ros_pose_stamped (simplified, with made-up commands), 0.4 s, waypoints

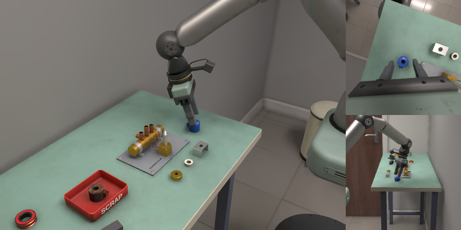R 450 314 49, -28 -13 -95, -42 91 0, 51. Camera 37 1046 560, 47 -71 -52, -83 -55 0
pose: {position: {x: 0.4496, y: 0.3144, z: 0.0493}, orientation: {x: 0.212, y: -0.965, z: 0.035, w: 0.151}}
gripper: {position: 0.0510}

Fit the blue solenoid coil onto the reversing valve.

pose: {position: {x: 0.4452, y: 0.3113, z: 0.0228}, orientation: {x: 0.200, y: -0.967, z: 0.033, w: 0.151}}
